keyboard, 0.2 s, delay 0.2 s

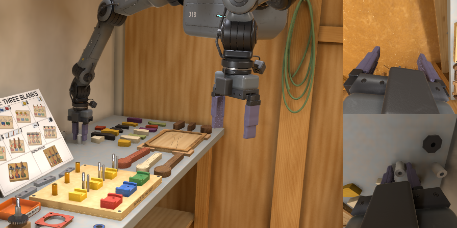R -369 567 2043, -1 100 0, -95 0 33, 33. L 149 262 1074, 0 100 0, -59 0 81, 94. Base. Camera 1456, 1 22 98, 100 -4 0

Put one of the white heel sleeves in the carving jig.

R> r2 x33
